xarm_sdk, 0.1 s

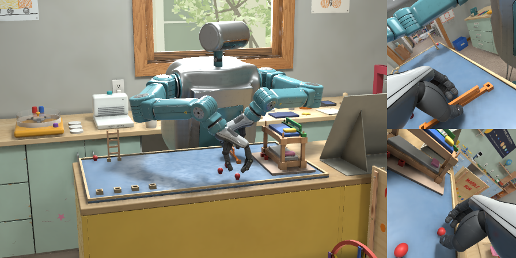R 666 -192 49, 0 0 -100, 59 80 0, 26, tips 14 26 124, 24 68 126, 6 68 125. L 423 -82 47, -25 7 -96, 24 97 0, 22, tips 15 -28 124, 23 -65 125, 6 -65 125. Base. Camera 2159 -974 591, -89 38 -24, 39 92 -1
right.set_servo_cartesian([666.1, -191.8, 48.8, -179.9, 0.3, 143.5])
right.set_gripper_position(233)
right.move_thumb(14.5, 26.5, 124.2)
right.move_index(23.8, 68.0, 125.7)
right.move_middle(6.2, 67.6, 125.1)
left.set_servo_cartesian([422.6, -82.1, 46.6, 179.9, -15.2, 166.2])
left.set_gripper_position(196)
left.move_thumb(15.3, -28.3, 124.4)
left.move_index(23.5, -65.4, 125.2)
left.move_middle(6.5, -65.3, 125.0)
base.move(0.0, 0.0, 0.0)

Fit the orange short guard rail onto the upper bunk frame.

right.set_servo_cartesian([665.9, -191.7, 48.9, -179.9, 0.3, 143.5])
right.set_gripper_position(236)
right.move_thumb(14.6, 26.2, 124.3)
right.move_index(23.8, 68.1, 125.7)
right.move_middle(6.2, 68.0, 125.0)
left.set_servo_cartesian([422.6, -82.1, 41.6, 179.8, -15.1, 166.1])
left.set_gripper_position(131)
left.move_thumb(15.3, -33.3, 124.4)
left.move_index(23.5, -61.4, 125.2)
left.move_middle(6.5, -60.3, 125.0)
base.move(-0.1, -0.1, 0.0)
